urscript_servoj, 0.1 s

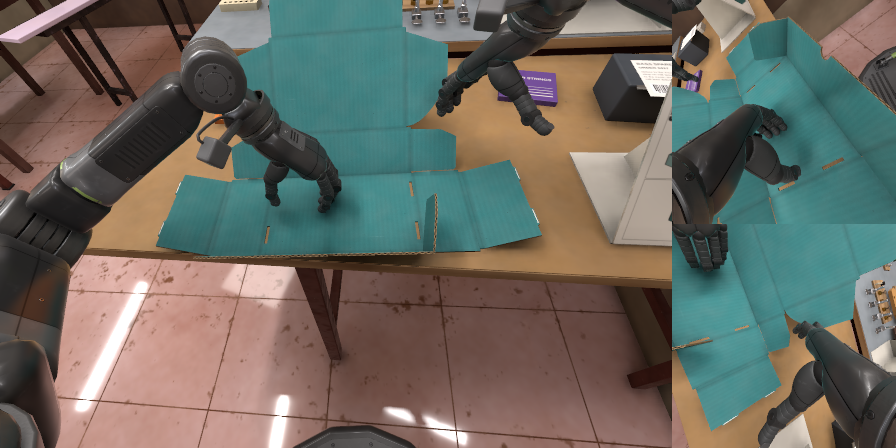R joints 116 10 -91 61 98 -80 -4, 618 -14 893, -15 -32 -94, 57 75 -35, 96, tips 15 -36 106, 21 130 107, 4 130 108, -12 131 104, -31 125 84. L joints 69 55 -43 109 88 -90 -24, 474 238 805, -7 18 -98, -33 92 20, 61, tips 15 -9 124, 21 -85 125, 4 -85 125, -12 -86 121, -28 -87 109. Torso joints 139. Base. Head 21 41. Camera 187 31 1202, 53 27 -80, 35 -93 -8
servoj([2.0249, 0.1739, -1.5912, 1.0562, 1.7029, -1.3961, -0.0642]) # right
rq_move(0) # right
set_thumb([0.015, -0.036, 0.106]) # right
set_index([0.021, 0.130, 0.107]) # right
set_middle([0.004, 0.130, 0.108]) # right
set_ring([-0.012, 0.131, 0.104]) # right
set_little([-0.031, 0.125, 0.084]) # right
servoj([1.2110, 0.9597, -0.7436, 1.9102, 1.5412, -1.5643, -0.4187]) # left
rq_move(94) # left
set_thumb([0.015, -0.009, 0.124]) # left
set_index([0.021, -0.085, 0.125]) # left
set_middle([0.004, -0.085, 0.125]) # left
set_ring([-0.012, -0.086, 0.121]) # left
set_little([-0.028, -0.087, 0.109]) # left
set_torso([0.139])
set_base([0.000, 0.000, 0.0000])
set_head([0.3677, 0.7164])

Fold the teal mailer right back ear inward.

servoj([2.0148, 0.1074, -1.6354, 0.8640, 1.6881, -1.4579, -0.1540]) # right
set_index([0.021, 0.130, 0.108]) # right
set_little([-0.030, 0.125, 0.083]) # right
servoj([1.2098, 0.9587, -0.7574, 1.9099, 1.5254, -1.5766, -0.4178]) # left
rq_move(97) # left
set_thumb([0.015, -0.008, 0.125]) # left
set_index([0.021, -0.082, 0.126]) # left
set_middle([0.003, -0.085, 0.125]) # left
set_base([0.000, 0.000, 0.0001])
set_head([0.3654, 0.7170])
